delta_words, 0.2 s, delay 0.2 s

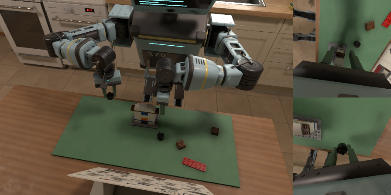R -160 707 694, 0 100 0, -97 0 -23, 31. L 82 710 619, 3 100 0, -18 0 -98, 47. Base. Camera 843, 1 72 69, 100 -1 0

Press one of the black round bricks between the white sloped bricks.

R right 111 up 26 near 43 ccw 15 close 16 L right 111 down 33 near 21 tipnear 1 cw 2 tipright 6 B500500500
